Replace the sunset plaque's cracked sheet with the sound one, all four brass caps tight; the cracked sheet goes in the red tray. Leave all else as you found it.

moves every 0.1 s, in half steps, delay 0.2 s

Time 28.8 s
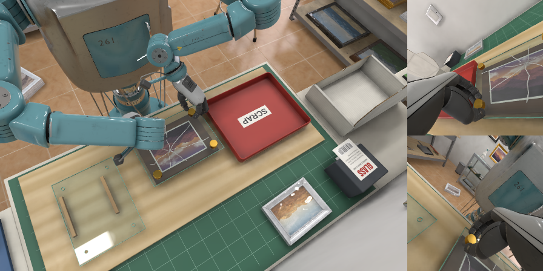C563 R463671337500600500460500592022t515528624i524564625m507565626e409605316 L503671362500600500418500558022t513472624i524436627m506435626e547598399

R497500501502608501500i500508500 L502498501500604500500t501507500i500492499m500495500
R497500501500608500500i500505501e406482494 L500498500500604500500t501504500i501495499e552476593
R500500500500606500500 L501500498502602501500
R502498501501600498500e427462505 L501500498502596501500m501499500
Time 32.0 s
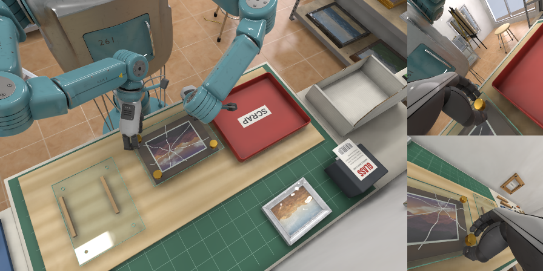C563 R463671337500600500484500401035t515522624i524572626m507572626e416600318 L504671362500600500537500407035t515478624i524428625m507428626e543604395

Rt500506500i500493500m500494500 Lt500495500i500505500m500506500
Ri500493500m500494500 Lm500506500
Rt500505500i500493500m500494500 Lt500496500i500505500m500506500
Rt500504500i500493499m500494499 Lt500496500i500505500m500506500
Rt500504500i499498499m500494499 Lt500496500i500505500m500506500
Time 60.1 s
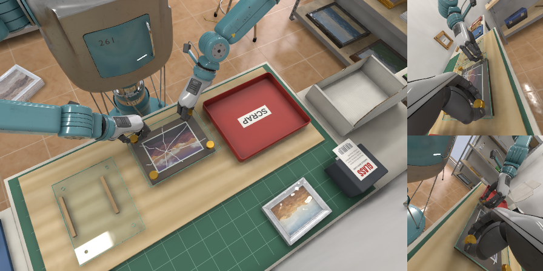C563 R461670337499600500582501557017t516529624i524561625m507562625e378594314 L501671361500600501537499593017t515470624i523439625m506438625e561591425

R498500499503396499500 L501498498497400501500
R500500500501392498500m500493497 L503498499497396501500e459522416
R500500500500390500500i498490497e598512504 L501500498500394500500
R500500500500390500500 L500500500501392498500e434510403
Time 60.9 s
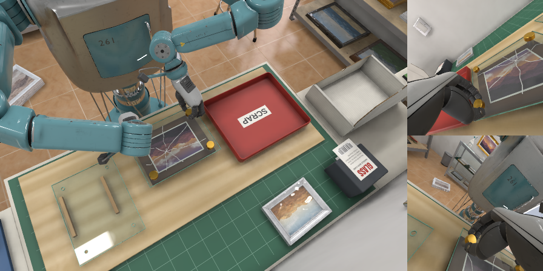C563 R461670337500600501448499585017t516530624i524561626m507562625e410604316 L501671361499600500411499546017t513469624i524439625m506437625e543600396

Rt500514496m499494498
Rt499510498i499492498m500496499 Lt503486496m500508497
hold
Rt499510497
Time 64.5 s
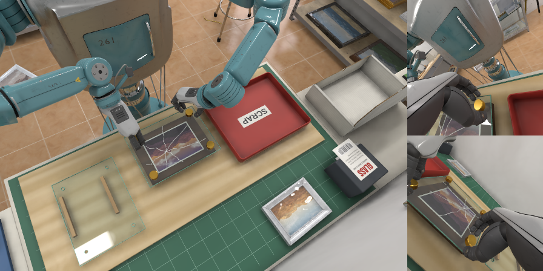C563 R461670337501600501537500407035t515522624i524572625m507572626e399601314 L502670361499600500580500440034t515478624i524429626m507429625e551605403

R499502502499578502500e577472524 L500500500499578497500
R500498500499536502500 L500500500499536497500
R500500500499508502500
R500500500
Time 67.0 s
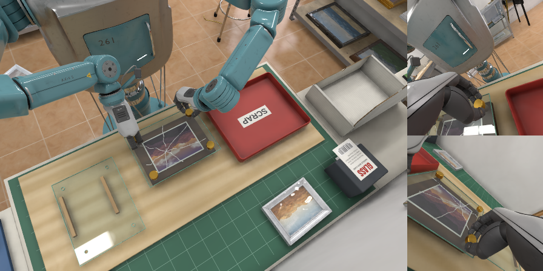C563 R461671337499600500557501418016t516531624i525561625m507563625e395593314 L502670361501600500592499460017t514470624i524439625m507437626e554603408

R500498500500402500500 L500498500499396502500t502485495i498509497m499508496
R500498500501410498500 L499498497499404502500
R500498500503418499500e474466511 L499498497500414500500e508442536
R501496498501438498500 L499498497500434500500t502485496
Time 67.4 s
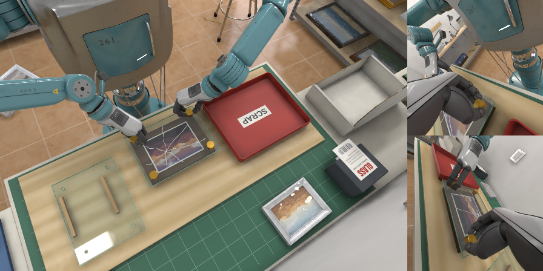C563 R461671337499600500597501475016t516531624i525561625m507563625e379587316 L501670361500600500595499533017t514470624i524439625m506438625e561597422

R501496498501460498500 L499498497500458500500
R500498500500472500500 L499498497499472502500t502486497i499508498m500506498e482452491
R501498503500476500500 L501498498500476500500t502487496i499506498m500505498
R500498500500476500500e535456516 L501498498500476500500i499507498e482460491
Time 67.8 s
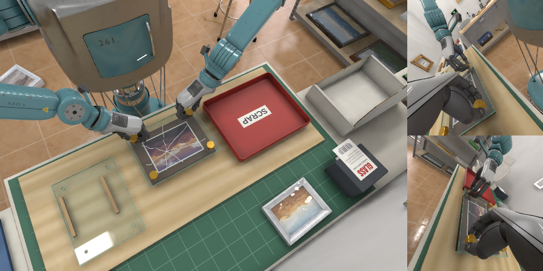C563 R461670337499600500600501510016t516531624i525561625m507563625e381579318 L501670361500600500577500564017t514471624i524439625m506438625e559586423

R499498497500478500500e519478508 L500500500500476500500i499506498e489478498
R501498498500478500500 L500500500500476500500i499507498
R502498501500476500500t500516495m500492497 L498500499500476500500t501490497i499506498
R501498503500460500500e449596472 L497502501500464500500e531558525
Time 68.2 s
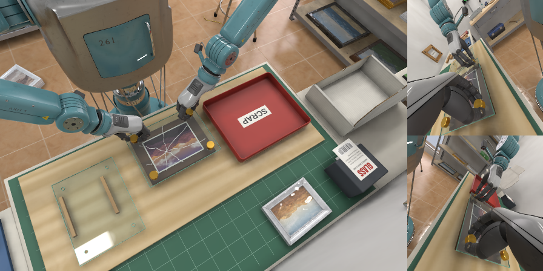C563 R461670337499600500597501526017t516530624i525561625m507562625e385575319 L501670361500600500565500576017t515470624i524439625m506438625e557580422

R502498501500442500500e452626471 L500500500500446500500
R498498499501428498500 L503500499500430500500t501488497m500504499
R498500499501414498500 L503498499498418499500t501486496i499506498m500505498
R498502499500402500500 L503500499498406499500t501485496i498507498m500506498
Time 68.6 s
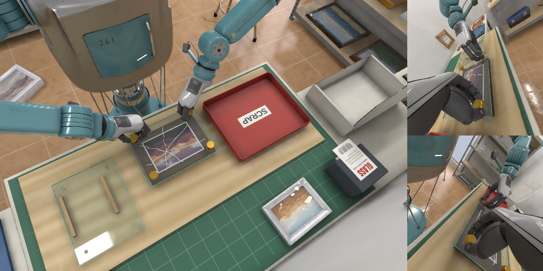C563 R461670337500600500580500559016t515530624i525560625m507562625e377595314 L501670361500600501534499594017t515471624i524439625m506438625e562592426

R500502500500394500500 L501500498500398500500i498508497m500507497e473530428
R500500500500392500500t502517495i498493498m499492497e589518498 L501500498500396500500t501485496
R500500500500390500500 L500500500498394499500e442514403
R500500500500390500500 L502500501498390499500e430516405
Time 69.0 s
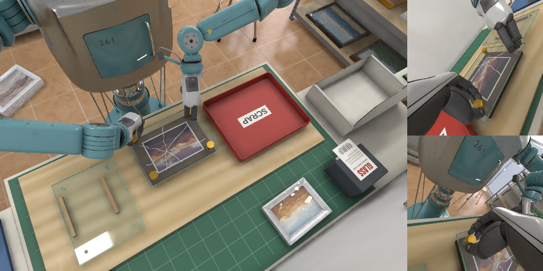C563 R461670337500600500520500598016t515530624i524560625m507562625e392604313 L501670361499600501466499594017t514470624i524439625m506438625e557600413

R500502500499390502500 L500502500501390498500e428508413
R500502500499396502500e584490521 L500502500501398498500e426482426
R500498500497434501500 L500498500501434498500e448466455
R498494499497474501500 L502492501
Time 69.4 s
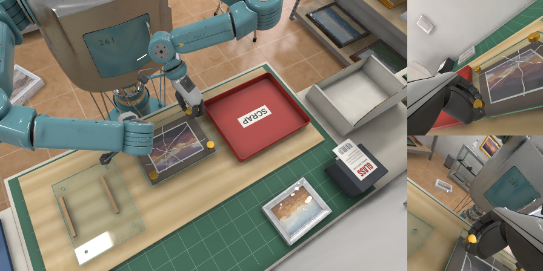C563 R461670337500600501445499584016t516530624i524561625m506562625e411604316 L501671361499600500410500544016t514470624i524440625m506438625e543600395

R498492499 L500490500500494500500e491480496
R500490500 L500490500t502490498i499505499m500505499
R500490500 L500490500
R500490500 L500490500t502489497
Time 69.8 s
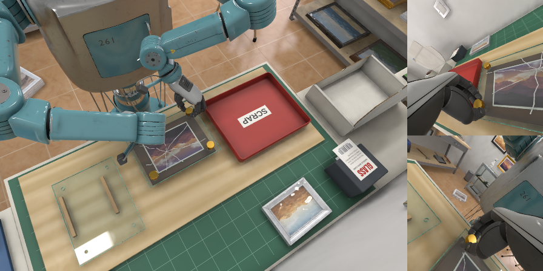C563 R461669337500600500436500577016t516530624i524561625m506562625e413602317 L501669361500600500405500532017t514470624i524439625m506437625e540595393

Li499506498
L500498500
R498500499
hold
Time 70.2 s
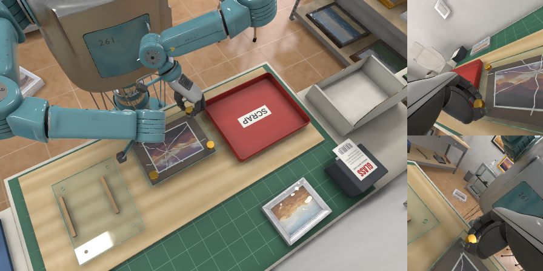C563 R461667337500600500436500577016t516530624i524561625m506562625e413602317 L501667361500600500405500532017t515470624i524439625m506437625e540595393

hold
R505488492500514500500 L505488492500508500500
R511478479500534500500 L513478480500518500500
R518482464500562500500e474494493 L523480468500532500500
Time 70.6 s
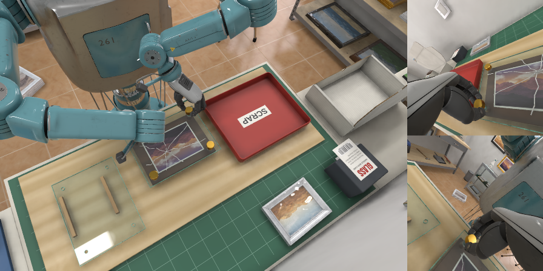C563 R461667336499600500439500579016t516530624i524561625m506563625e412602317 L501667360500600500406500534017t515470624i524439625m506437625e541594394

R526492452500586500500e463496491 L531490456500544500500
R529498445500600500500e453500488 L535496449500550500500
R530498443498602499500e450500489 L535498446500552500500t501488497i499507498m500506498
R530498443498602499500e446498491 L535500446500552500500t501486496m500507497
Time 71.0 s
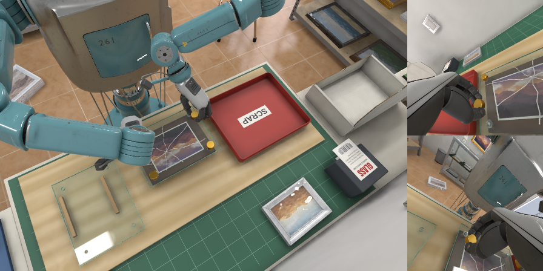C563 R466664327499600500491500600016t516530624i524561625m506563625e405601315 L507664352500600500420500559017t515470624i524439625m506437625e547591401

R531498441498602499500e449494493 L535498446500552500500t502484495i498508497
R533500438500602500500e453494496 L537500443500552500500
R535500435498602499500e461484498 L540500438500554500500
R537502428498602499500e476474501 L546500432499554502500
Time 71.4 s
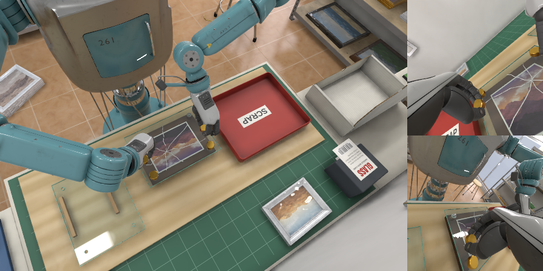C563 R473664315499600500561501580016t516530624i524561625m506563625e396600313 L515664340500600501447499585016t515470624i523440625m506438625e553591408

R542500425498602499500e492466505 L548500429499552502500
R542508425498602499500e513454509 L547508428499550502500
R539518432498598499500 L543518433498550499500
R528544449498584499500e552458515 L533546450498544499500
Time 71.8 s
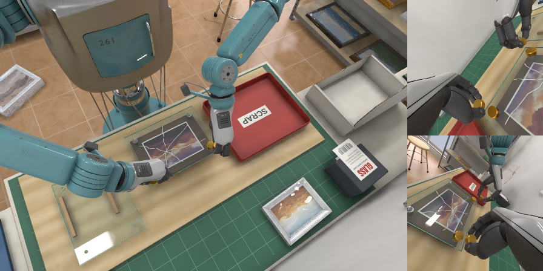C563 R481665299499600501599501517016t516530624i524561625m506563625e394593314 L525664326500600501483499598016t515470624i523439625m506438625e554592410

R519568467498566499500e564478515 L522568466497534501500
R511568483498544499500e555490514 L512568482499522502500
R505550492497526501500e543498511 L507550490500514500500
R501534498497512501500e527504506 L502532497t501487496i499507498m500506497
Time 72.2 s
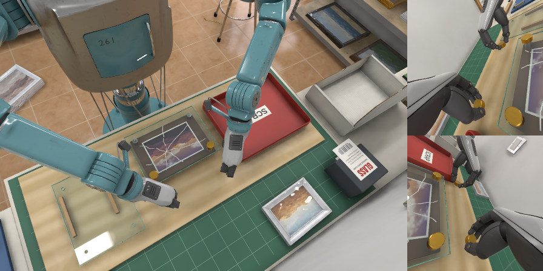C563 R485676291500600501595500468016t516530624i524561625m506563625e405588317 L530676318500600500508500600016t515470624i523439625m506438625e553601406

R500522500e513508501 L498522499t501490497i499505498m500505498
R500516500e506510499
R502504501e500502500 L500502500
hold
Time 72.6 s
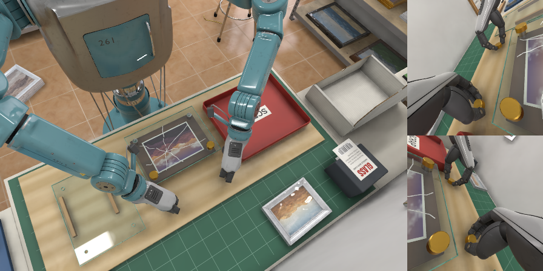C563 R486681290500600500593500463016t516530624i524561625m506562625e409590317 L530681317500600500511500599017t515471624i523439625m506438625e552605405

L500502500500502500500
hold
hold
hold
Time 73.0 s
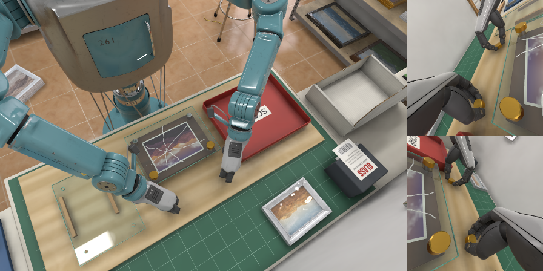C563 R486681291500600500593500463016t516531624i524561625m506562625e409590317 L530681317500600500512500599017t515470624i523439625m506438625e552605405

Rt500509498i499496499m500496499 Lt500494498i500503499m500502499
Rt500499500i500499500m500499500 Lt501500500i500501500m500501500
Ri500501500m500501500 Lt500501500i500499500m500499500
Rt500499500i500502500m500502500 Lt500501500i500498500m500498500
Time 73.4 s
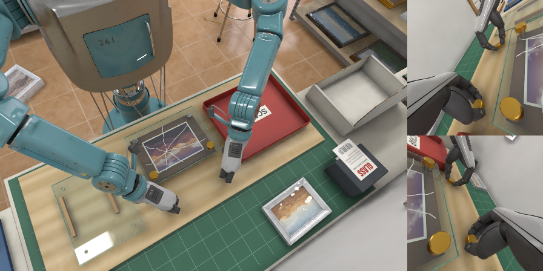C563 R486681291500600500593500463018t516530624i524562626m506563626e409590317 L530681317500600500511500599018t514471624i524439625m506437625e552605405

Rt500499500i500502500m500503500 Lt500502500i500497500m500497500
Rt500498500i500503500m500503500 Lt500503500i500497500m500497500
Rt500491500i500509500m500508500 Lt500508500i500491500m500491500
Rt500489500i500512500m500511500 Lt500509500i500489500m500489500
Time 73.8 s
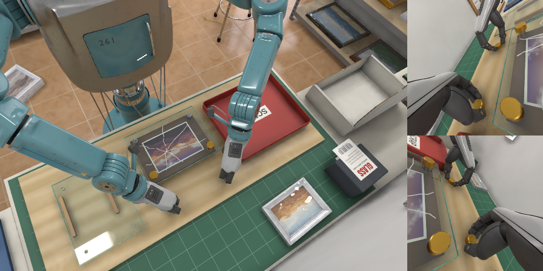C563 R486681291500600500593500463022t515528624i524564626m507566626e409590317 L530681317500600500511500599024t515474624i524436625m506434625e552605405

Rt500492500
Li500495500m500496500
hold
hold
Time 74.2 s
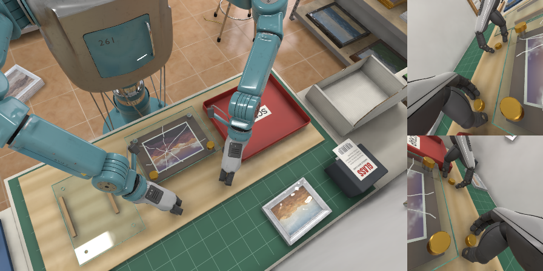C563 R486681291500600500593500463043t515518624i524576626m507576626e409590317 L530681317500600500512500599043t514482624i524425625m506424625e552605405

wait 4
R500480500 L500480500
R500458500500504500500e482484498 L499458502500502500500
R499446502500520500500e490460508 L499444502500522500500
R498446503500538500500e502444518 L498446503500542500500
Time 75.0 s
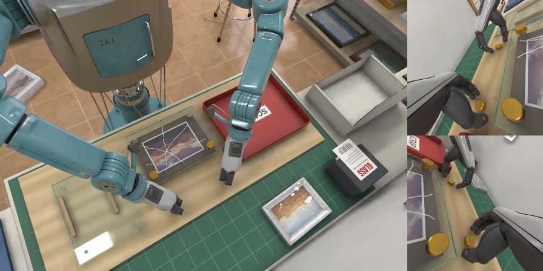C563 R486677291500600500592500462044t515518624i524576626m507577626e407588317 L530677317500600500512500599043t514483624i524424625m506424625e553603406

R500446507500550500500e505448518 L498444503500556500500e508524513
R495456516502564501500e494478506 L491456513500572500500e503552502
R490468522500578500500e491504496 L486468522500588500500
R486482529498586499500e502530489 L482484529500596500500
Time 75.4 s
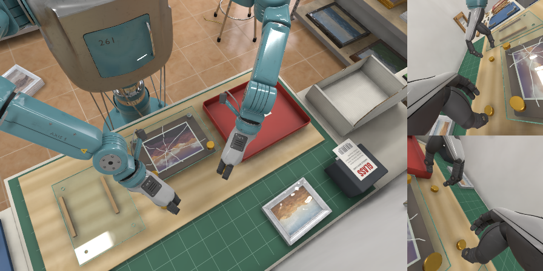C563 R485667293499600500574501433044t515518624i524576626m507577626e407579320 L529666319500600500548500588043t514483624i524424625m506424625e554607408

R485492533498588499500e525526497 L479492529500598500500
R484498535500588500500 L477498528500598500500
R485500533502586501500 L477502528500598500500
R488502530502586501500 L480502527501598498500
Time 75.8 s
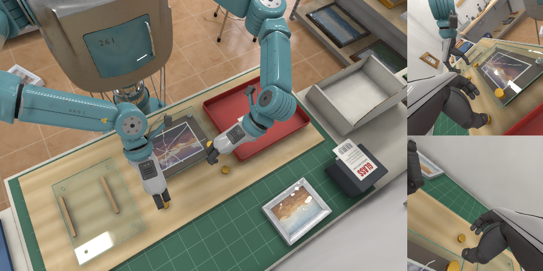C563 R482664299500600500521500402044t515518624i524576626m507577626e411583320 L525664325500600500593500536043t514483624i524424625m506424625e548612400

R487502527499584502500e547550504 L479502525501596498500e420488432
R484502532499568502500 L478502526501576498500e446486458
R480504535502546501500 L479504529499550497500
R490502527500522500500 L486504525499526497500
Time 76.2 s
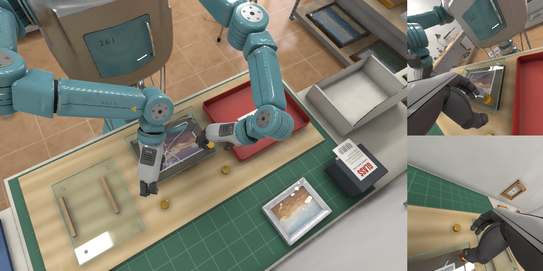C563 R479664305500600500465500406044t515518624i524576626m507577626e420590322 L520664330499600500596501473043t514483624i524424625m506424625e535611389

R496502514
hold
hold
hold
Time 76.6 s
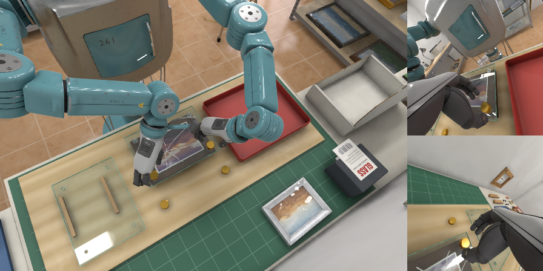C563 R478664309500600500456500410044t515518624i524576626m507577626e421591322 L519664333500600499592500462043t514483624i524424625m506424625e536612390

R502512501 L499512502501500498500
R502526501502502501500 L499526502
R500532500 L500532500
R500526500500500500500 L502526501
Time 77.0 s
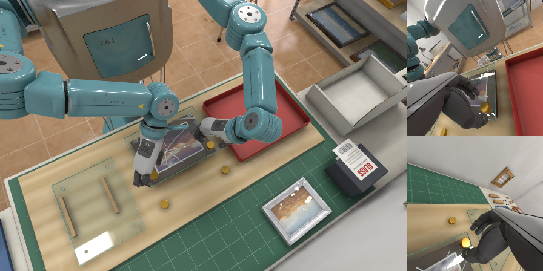C563 R478667309500600500455500411044t515518624i524576626m507577626e422592322 L518667333500600500592500462043t514483624i524424625m506424625e536613389

R499518502 L500518500
R499512502 L500512500
hold
hold
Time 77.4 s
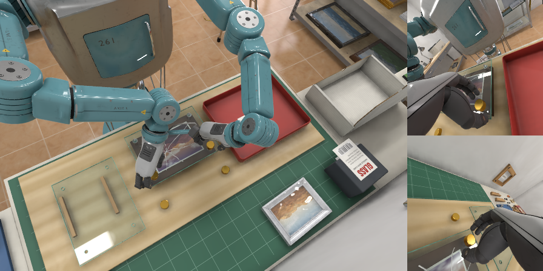C563 R477671309500600500455500411044t515518624i524576626m507577626e423595322 L518671333500600500592500462043t514483624i524424625m506424625e535615389

hold
Rt500504500i499496500m500496500 Lt501497500i500502500m500503500
Rt500506500i499494500m500494500 Lt501495500i500504500m500505500
Rt500506500i500494500m500494500 Lm500505500
Rt500505500i500494500m500494500 Lt500496500i500504500m500505500
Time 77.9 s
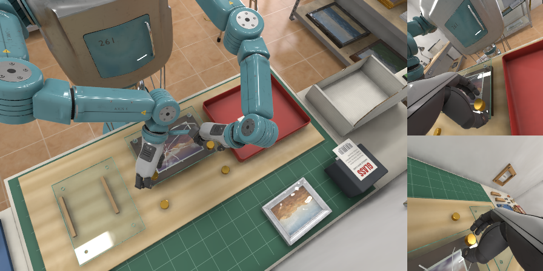C563 R478671309500600500455500411038t515521624i524573626m507574626e423595322 L519671333500600500592500462039t515481624i524426625m506426625e535615389

Rt500504500i500494500m500494500 Lt500497500i500504500m500505500
Rt500504500i500494500m500494500 Lt500497500i500504500m500505500
Rt500504500i500493500m500494500 Lt500497500i500504500m500505500
Rt500504500i500493500m500494500 Lt500497500i500504500m500505500
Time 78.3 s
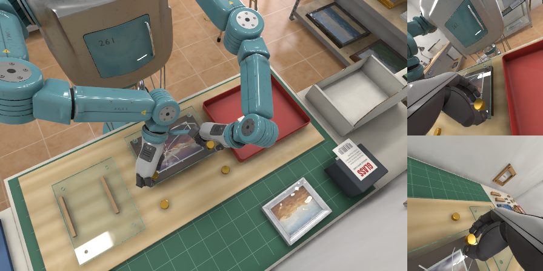C563 R477671309500600500455500411025t516526624i524566626m506566626e423595322 L519671333500600500592500462029t515476624i524431625m506433625e535615389

Rt499504500i500499499m500493499 Lt500496500i500504500m500505500
R502500501t500502500i499496499m500497499 Lt500496500i500504500m500501500
Rt501509497i499493497m500495497 Lt500496500i500504500
Rt501515495i499490497m499493496 Lt500496500i500504500
